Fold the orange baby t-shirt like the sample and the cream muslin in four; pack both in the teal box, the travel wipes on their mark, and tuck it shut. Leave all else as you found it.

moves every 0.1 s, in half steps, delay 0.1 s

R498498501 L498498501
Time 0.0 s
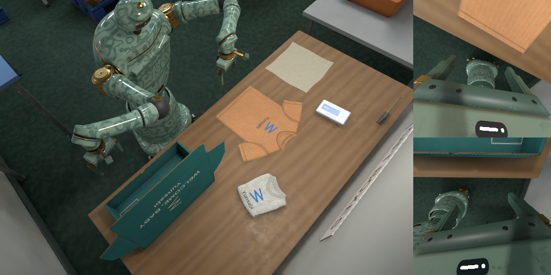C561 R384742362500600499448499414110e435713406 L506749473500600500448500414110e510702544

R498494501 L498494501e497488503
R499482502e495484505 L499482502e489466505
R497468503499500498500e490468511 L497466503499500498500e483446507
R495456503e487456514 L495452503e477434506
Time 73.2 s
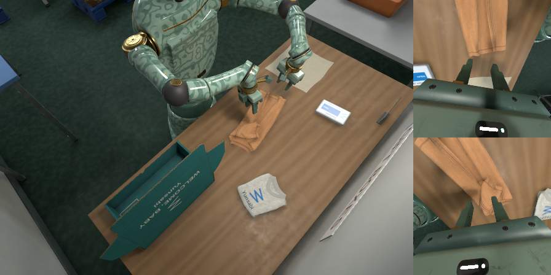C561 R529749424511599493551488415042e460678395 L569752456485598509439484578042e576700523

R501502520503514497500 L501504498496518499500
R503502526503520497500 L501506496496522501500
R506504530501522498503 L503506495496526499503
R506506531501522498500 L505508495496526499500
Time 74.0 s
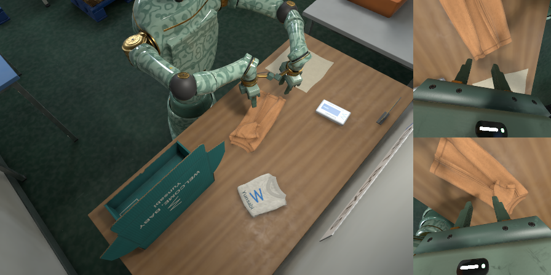C561 R532752435512599492523490403045e466676400 L570756454489599508469489595045e575705521

R511512532503522497500 L501512498494526500500
R511512532503522497500 L501512498496526499500
R513512532503522497500 L499514498496526499500
R514514529501522498500 L499514498496526499500
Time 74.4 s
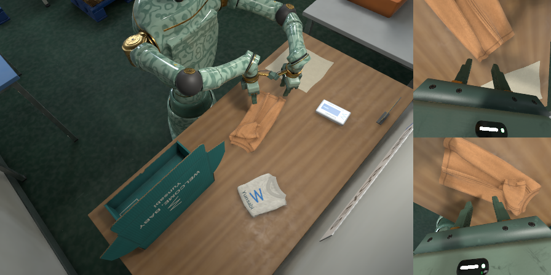C561 R534754442513599493506492401045e471676404 L571758453490599506489492599045e574708521

R514514531501524498500 L499514498496526499500
R515514533503524497500 L499514498496526499500
R515518533503524497500 L498516499496528499500
R516522531503524497500 L496518499498528499500
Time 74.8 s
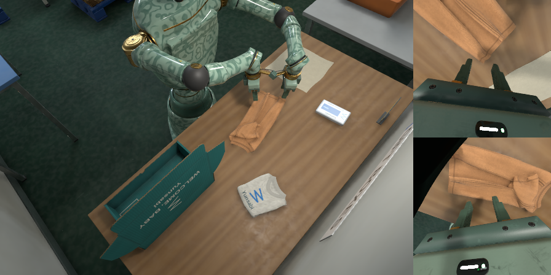C561 R537757448513599492490493401045e476677410 L571761452492600505506495600045e573711521

R519524532503524497500 L498518499498526499500
R519526534504524499500 L498520501496526499500e490526503
R519528534503524497500 L498520501496526499500
R521530534503524497500 L498522499498526499500
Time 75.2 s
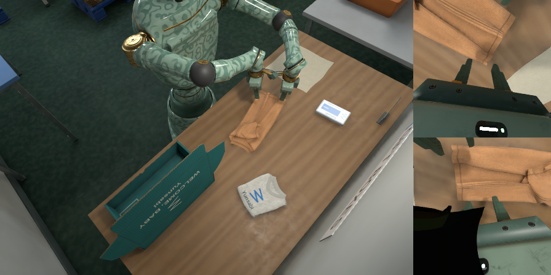C561 R541763456513599492470496405045e482680416 L570766452493600504529498596045e571716521

R523532533503524497500 L498524499498526499500
R523530531503522497500 L498522499496524499500
R518526528503520497500 L498518501496520499500
R513518519501514498500e509528518 L498512501498516499500
